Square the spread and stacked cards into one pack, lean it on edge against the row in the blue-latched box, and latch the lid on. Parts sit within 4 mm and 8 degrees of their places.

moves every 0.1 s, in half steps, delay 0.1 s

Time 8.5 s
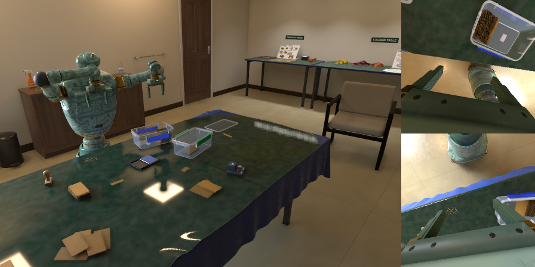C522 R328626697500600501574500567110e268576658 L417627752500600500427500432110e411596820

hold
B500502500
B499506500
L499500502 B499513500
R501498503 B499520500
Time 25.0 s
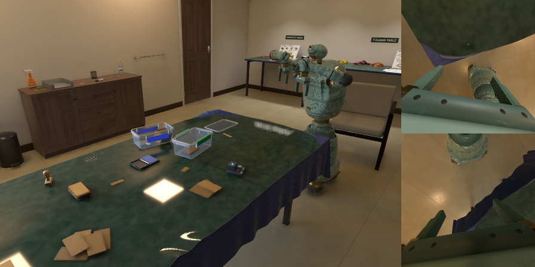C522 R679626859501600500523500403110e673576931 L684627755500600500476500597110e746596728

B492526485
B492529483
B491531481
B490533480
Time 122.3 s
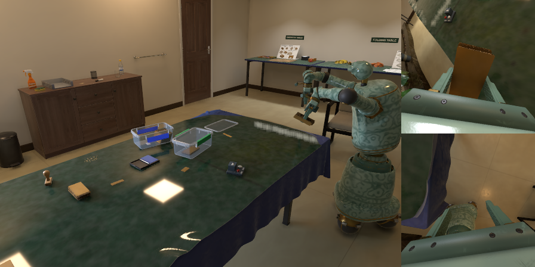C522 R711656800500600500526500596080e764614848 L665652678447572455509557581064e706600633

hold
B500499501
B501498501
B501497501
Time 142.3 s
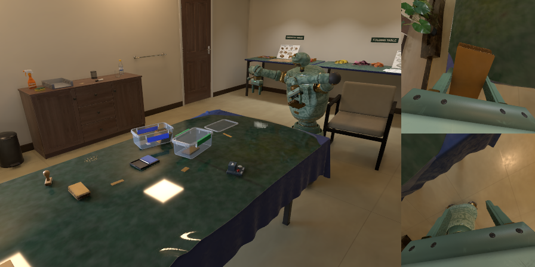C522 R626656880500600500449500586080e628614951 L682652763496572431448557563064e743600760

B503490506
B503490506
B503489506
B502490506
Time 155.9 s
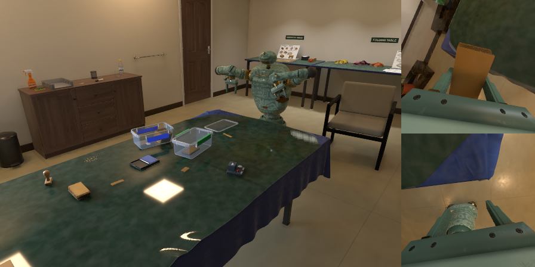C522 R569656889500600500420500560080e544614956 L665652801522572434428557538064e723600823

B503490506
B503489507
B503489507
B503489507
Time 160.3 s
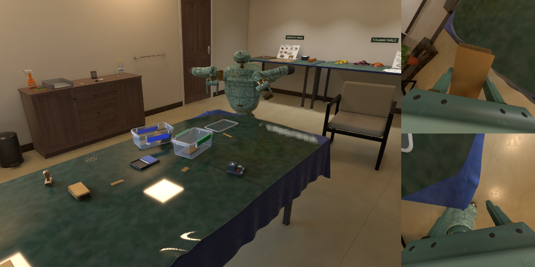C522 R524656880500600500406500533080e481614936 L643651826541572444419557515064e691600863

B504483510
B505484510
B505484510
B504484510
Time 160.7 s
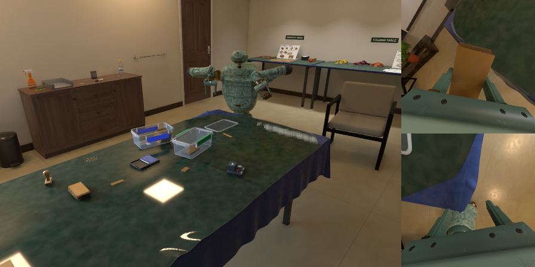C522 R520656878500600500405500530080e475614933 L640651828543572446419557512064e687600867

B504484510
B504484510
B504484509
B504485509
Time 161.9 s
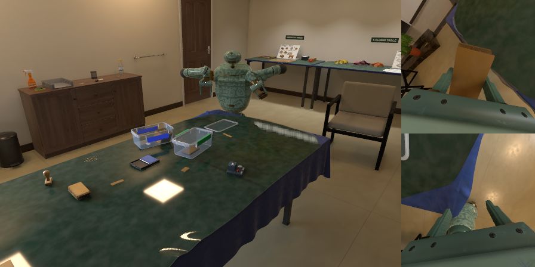C522 R509656874500600500403500523080e460614925 L633651833547572449418557506064e677600875

B503488508
B503489507
B503489507
B503489506
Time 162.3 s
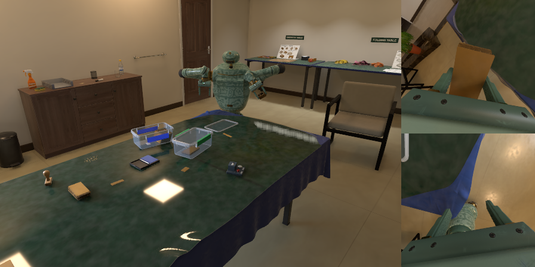C522 R507656872500600500402500520080e456614922 L631651834548572450418557504064e674600877

B503489506
B502490506
B502491506
B502491506
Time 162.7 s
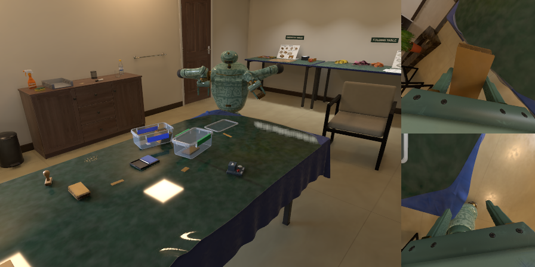C522 R504656871500600500402500519080e453614920 L629652835549572451418557503064e671600879

B502491505
B502492505
B502492505
B502493504
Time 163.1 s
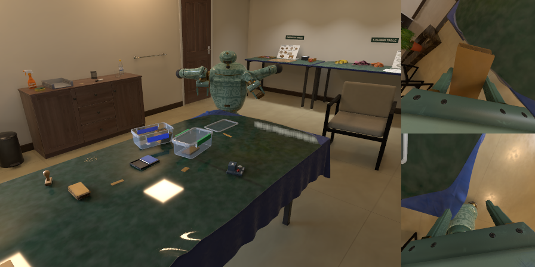C522 R502656870500600500401500517080e450614918 L628652836550572452418557501064e669600881

B502494504
B502494504
B502494504
B501495503
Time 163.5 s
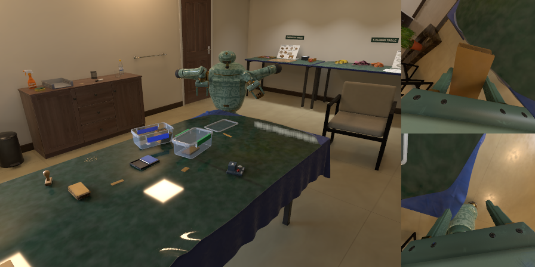C522 R501656869500600500401500516080e448614916 L627652836550572453418557500064e668600882

B501495502
B501496502
B501496502
B501497502
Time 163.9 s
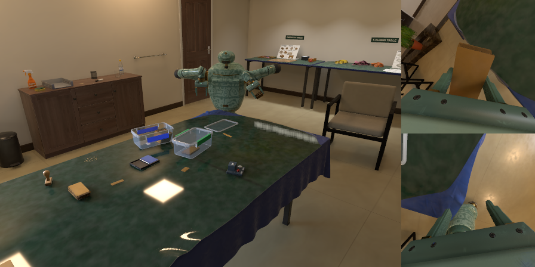C522 R500656868500600500401500515080e446614915 L626652837551572453418557500064e666600883

B501498502
B500498501
hold
B500499501
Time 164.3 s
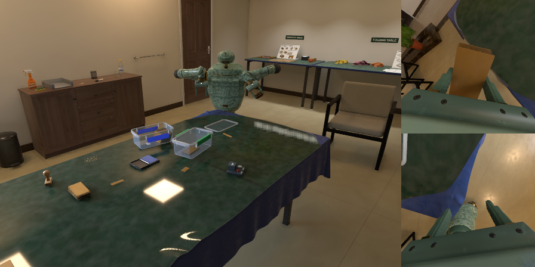C522 R499656868500600500401500515080e445614915 L626652837551572453418557499064e666600883

hold
B501499501
B501498501
B501497502
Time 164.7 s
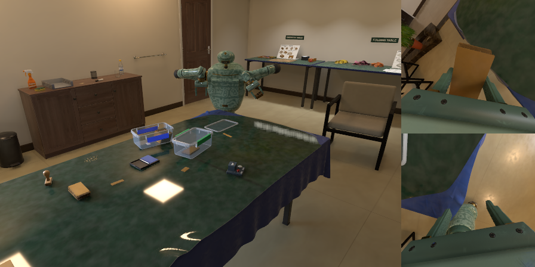C522 R499656868500600500401500515080e445614914 L626652837551572453418557499064e666600883

B501496502
B501494503
B502493504
B502492505
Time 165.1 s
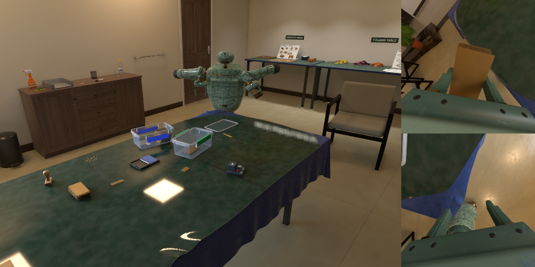C522 R498656867500600500401500514080e443614913 L624652837552572454418557498064e664600884

B502491506
B502490506
B503490506
B503490506
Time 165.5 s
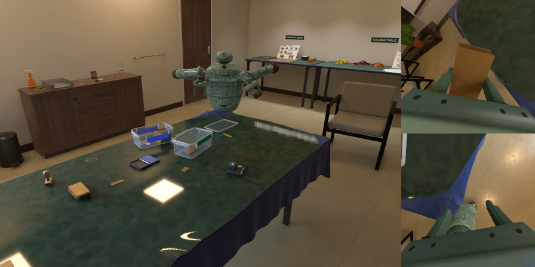C522 R496656866500600500401500512080e441614911 L623652838552572454418557497064e662600885

B503490506
B503490506
B502490506
B502490506
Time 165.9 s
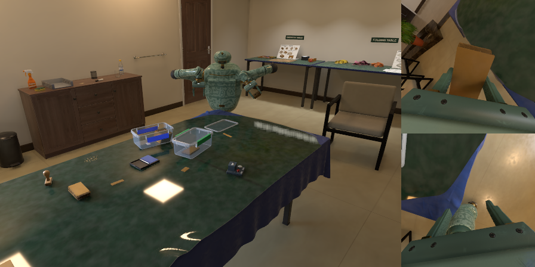C522 R494656864500600500401500510080e438614909 L621652839553572455418557496064e660600887

B502491505
B502493504
B502494504
B502495503
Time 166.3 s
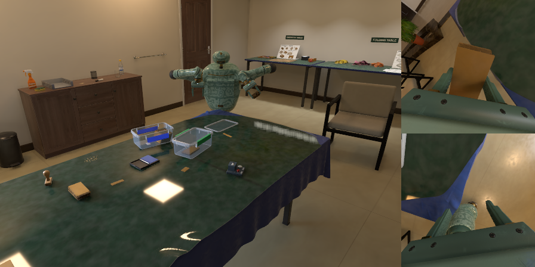C522 R492656863500600500400500509080e435614907 L620652840554572456418557494064e657600888

B501496503
hold
B500499501
B500498500
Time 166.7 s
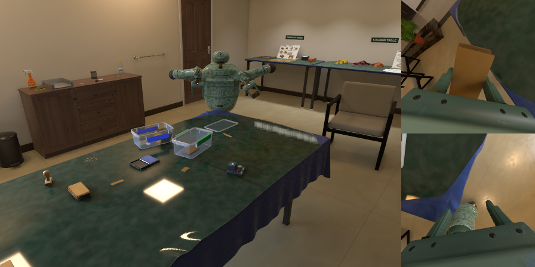C522 R491656863500600500400500508080e434614906 L619652840554572457418557494064e656600889

B501497501
B501497502
B501496503
B502494504
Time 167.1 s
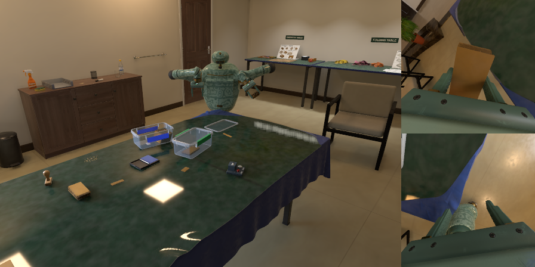C522 R490656862500600500400500508080e434614905 L619652840554572457418557494064e656600889

B502492505
B502491505
B502491505
B503491506
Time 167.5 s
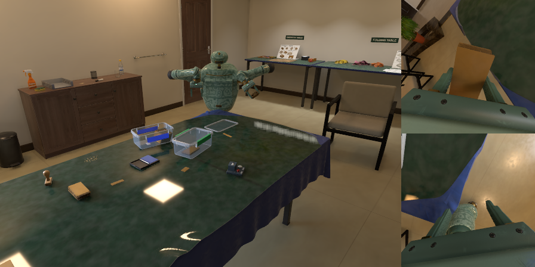C522 R489656861500600500400500506080e432614903 L617652841555572458419557492064e654600890

B503490506
B503489506
B502489506
B502490506
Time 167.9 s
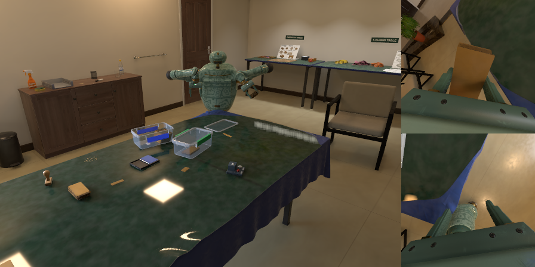C522 R486656859500600500400500505080e429614901 L615652841555572459419557491064e651600891

B502491506
B503492505
B502493504
B502494504
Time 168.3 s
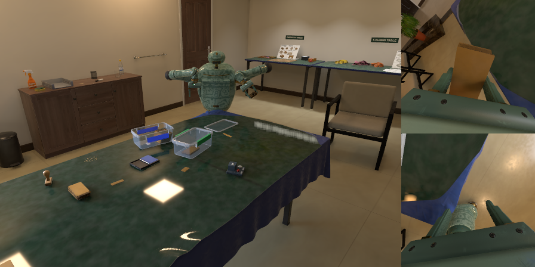C522 R485656858500600500400500503080e426614898 L614652842556572459419557490064e649600892

B501495503
B501496502
hold
hold
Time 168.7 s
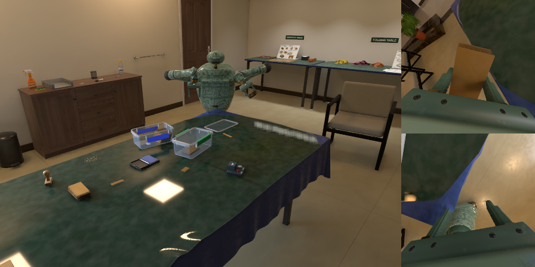C522 R484656857500600500400500502080e425614897 L613652842556572460419557489064e647600893

B500499501
B501497502
B501496503
B501495503
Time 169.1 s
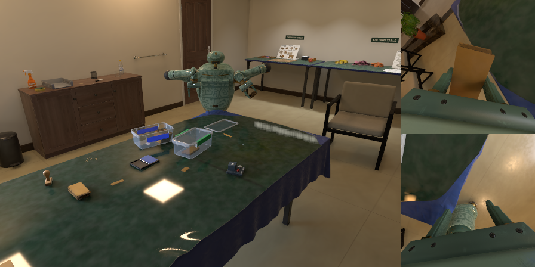C522 R483656857500600500400500502080e424614896 L613652842557572460419557489064e647600893

B502493504
B502492505
B502491505
B502491505
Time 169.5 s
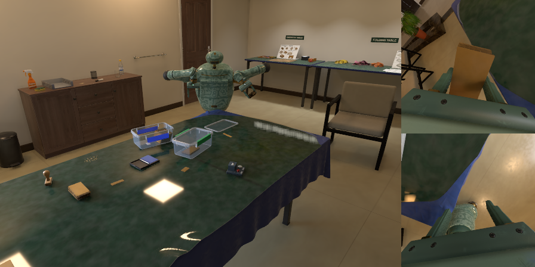C522 R482656856500600500400500501080e422614895 L611652843557572461419557488064e645600894

B503490506
B503490506
B503490506
B502490506
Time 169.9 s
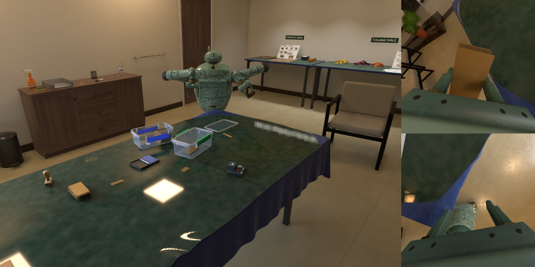C522 R480656854500600500400500499080e420614892 L610652843558572462419557486064e642600895

B502490506
B503491506
B503492505
B502493504
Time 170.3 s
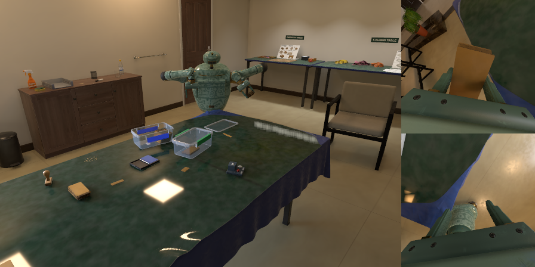C522 R478656852500600500400500497080e417614889 L608651844558572463420557485064e640600896

B501494504
B501495503
hold
B500498501
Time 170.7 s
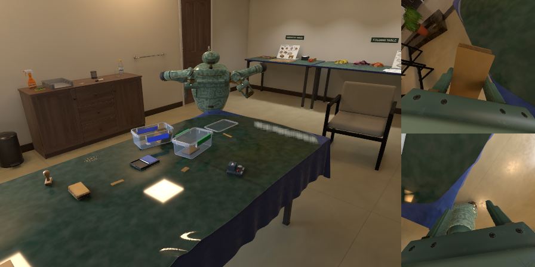C522 R477656852500600500400500496080e416614888 L607652844559572463420557484064e638600897

hold
B501498501
B501497502
B501496503
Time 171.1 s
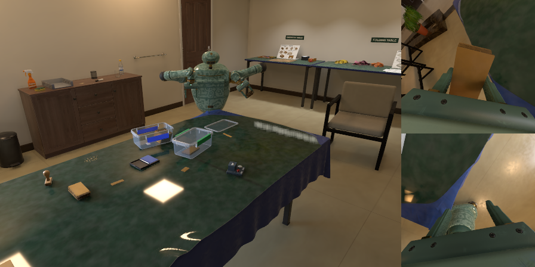C522 R477656851500600500400500496080e415614887 L607652845559572463420557484064e637600897

B501495503
B502493504
B502492505
B502491505
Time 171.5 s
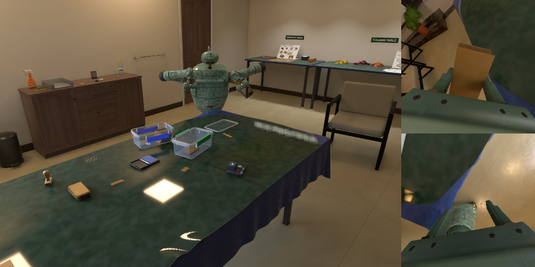C522 R475656850500600500400500495080e414614886 L606652845559572464420557483064e636600898

B503490506
B503490506
B503490506
B503490506
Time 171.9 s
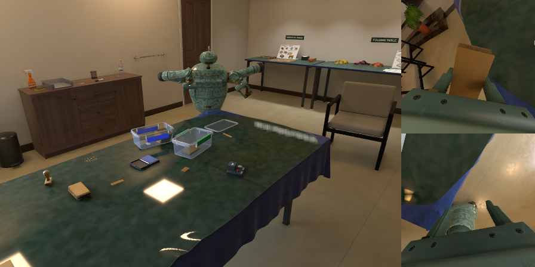C522 R473656848500600500400500493080e411614883 L604652845560572465420557482064e633600899

B502490506
B502490506
B502491505
B502492505
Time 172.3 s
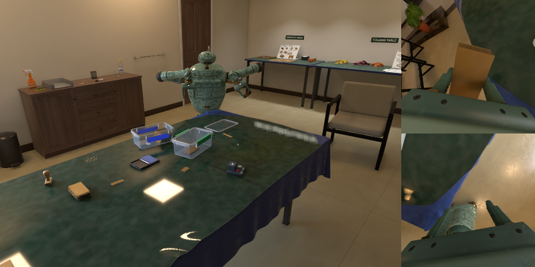C522 R472656847500600500400500491080e409614880 L602652846560572466421557480064e630600900

B502493504
B502495503
B501496502
B501497502
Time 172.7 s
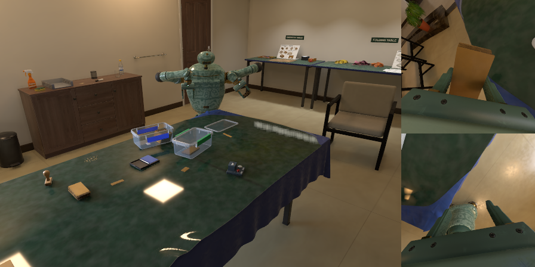C522 R470656845500600500400500490080e407614878 L600652846561572467421557480064e628600900

hold
hold
B500498501
B501496502
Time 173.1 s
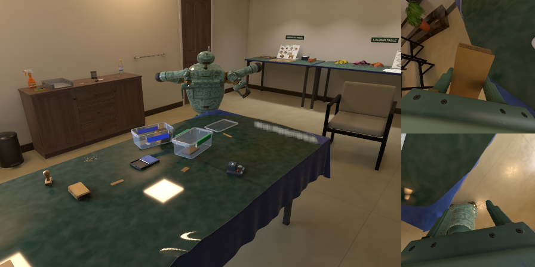C522 R470656845500600500400500490080e407614877 L600652846561572467421557479064e628600901

B501495503
B501494504
B502493504
B502492505
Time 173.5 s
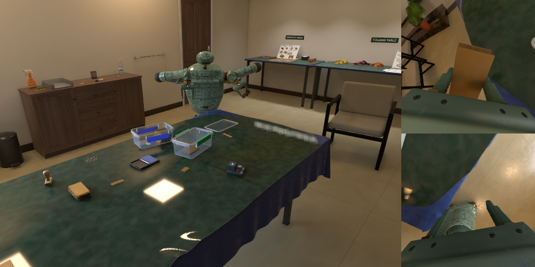C522 R469656844500600500401500489080e405614876 L599652846561572468421557478064e627600901

B502491505
B503490506
B503490506
B503490506
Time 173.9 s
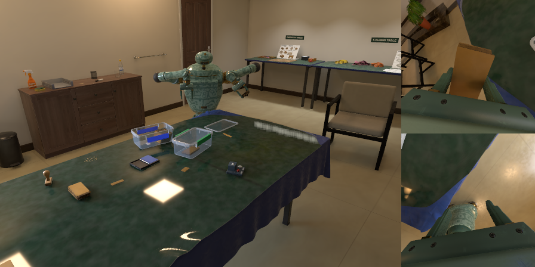C522 R467656842500600500401500487080e403614873 L598652847562572469421557477064e624600902

B503490506
B502490507
B502490506
B502491505
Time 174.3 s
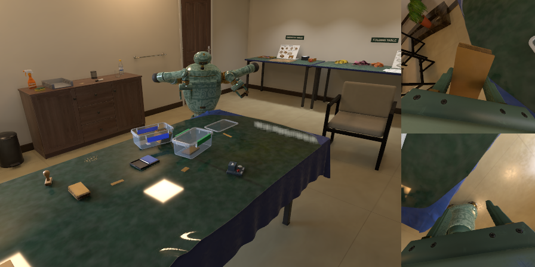C522 R466656840500600500401500486080e401614870 L596652847562572470422557476064e621600903

B502492505
B502493504
B502494503
B501496503
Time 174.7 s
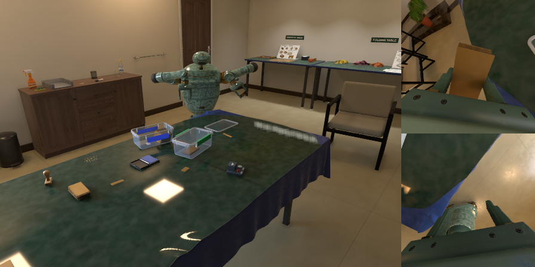C522 R464656839500600500401500484080e399614868 L594652847563572471422557475064e619600903

B501497502
hold
hold
B500499501
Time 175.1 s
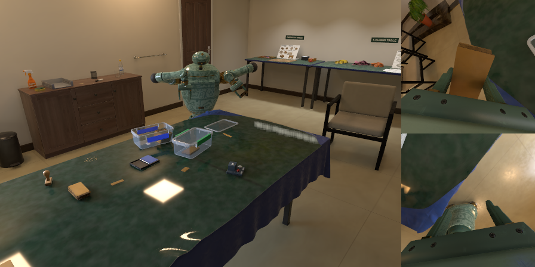C522 R464656838500600500401500484080e398614867 L594652847563572471422557474064e618600904

B501497502
B501495503
B501494503
B502493504
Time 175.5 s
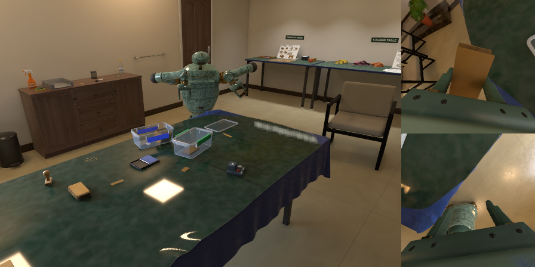C522 R463656838500600500401500483080e398614866 L593652847563572471422557474064e617600904

B502493505
B502491506
B502490506
B503490506
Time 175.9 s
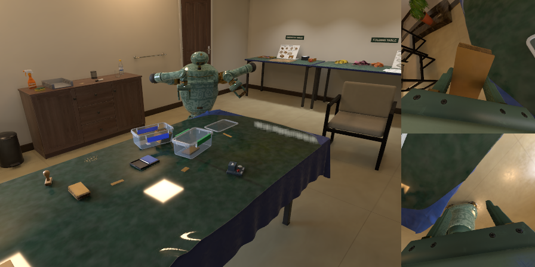C522 R462656836500600500402500482080e396614863 L592652848563572472423557473064e615600904

B503490506
B503490506
B503490506
B502490506
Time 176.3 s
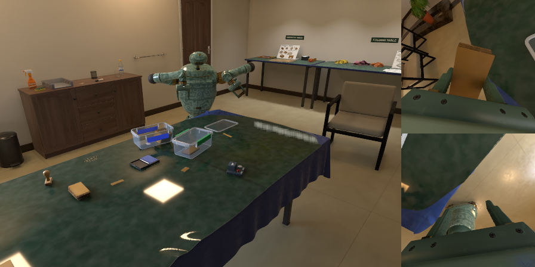C522 R460656834500600500402500480080e394614860 L590652848564572473423557471064e612600905

B502490506
B502491505
B502493504
B502494504
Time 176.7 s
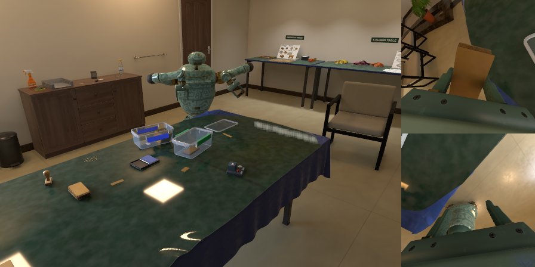C522 R458656832500600500402500479080e392614857 L588652848564572474424557470064e609600906

B502494504
hold
B500498501
B500499501
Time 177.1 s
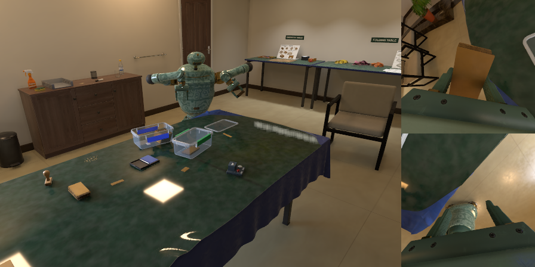C522 R458656831500600500403500478080e391614855 L587652848565572475424558470064e607600906

B501498501
hold
B501497502
B501495503
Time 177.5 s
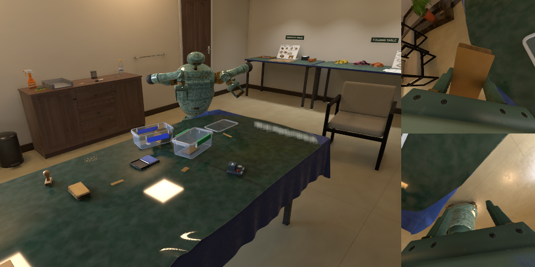C522 R457656831500600500403500478080e390614855 L586652848565572475424558469064e607600906

B501493504
B502493504
B502492505
B502491506
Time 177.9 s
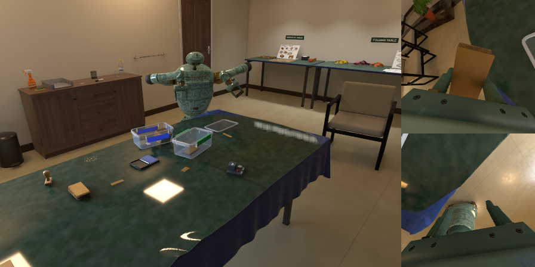C522 R456656829500600500403500476080e389614853 L585651848565572476424557468064e605600906

B503490506
B503490506
B503490506
B503490506
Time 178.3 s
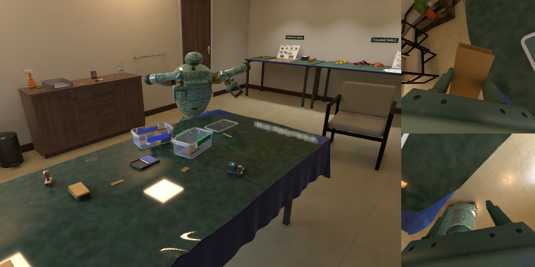C522 R455656827500600500403500475080e387614850 L583652849565572477425557467064e602600907

B502490506
B502490506
B502491505
B502492505
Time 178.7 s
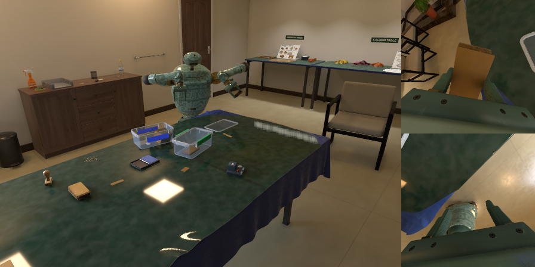C522 R453656825500600500404500473080e385614846 L581652849566572478426557466064e599600907

B502494504
B502495503
B501496502
hold
